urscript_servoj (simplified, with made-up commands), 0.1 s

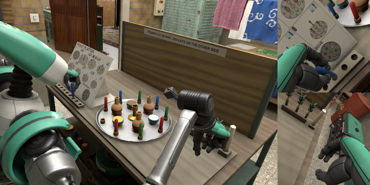R joints 118 97 -71 111 -93 87 -160, 448 -460 208, -1 0 -100, 99 -12 -1, 23, tips 15 28 124, 24 66 125, 6 66 125, -10 40 66, -22 39 59. L joints 109 109 -80 137 90 -65 15, 404 335 94, 0 0 -100, -97 26 0, 6, tips 15 -34 124, 24 -55 125, 6 -57 125, -10 -40 63, -21 -40 56. Torso joints 155. Base. Camera -29 -672 620, 61 65 -45, 75 -65 7
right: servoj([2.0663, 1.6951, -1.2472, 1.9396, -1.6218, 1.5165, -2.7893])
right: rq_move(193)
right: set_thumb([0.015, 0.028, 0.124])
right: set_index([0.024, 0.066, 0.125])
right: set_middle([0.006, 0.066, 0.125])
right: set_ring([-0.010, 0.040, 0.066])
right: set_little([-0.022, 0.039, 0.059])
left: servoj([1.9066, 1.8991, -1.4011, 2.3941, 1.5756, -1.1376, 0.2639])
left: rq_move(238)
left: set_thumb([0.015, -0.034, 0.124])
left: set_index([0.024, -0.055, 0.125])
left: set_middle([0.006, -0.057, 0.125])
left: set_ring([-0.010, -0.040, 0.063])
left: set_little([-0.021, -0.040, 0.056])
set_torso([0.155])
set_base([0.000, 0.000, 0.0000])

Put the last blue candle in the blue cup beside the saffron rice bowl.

right: servoj([2.0659, 1.6949, -1.2477, 1.9384, -1.6219, 1.5157, -2.7901])
right: rq_move(194)
right: set_index([0.023, 0.066, 0.125])
right: set_middle([0.006, 0.067, 0.125])
right: set_little([-0.021, 0.039, 0.059])
left: servoj([1.9138, 1.7929, -1.3266, 2.4314, 1.5556, -1.2131, 0.4279])
left: rq_move(255)
left: set_thumb([0.017, -0.050, 0.119])
left: set_index([0.022, -0.046, 0.122])
left: set_middle([0.005, -0.048, 0.121])
left: set_ring([-0.010, -0.040, 0.060])
left: set_little([-0.021, -0.040, 0.054])
set_base([0.000, 0.000, -0.0001])
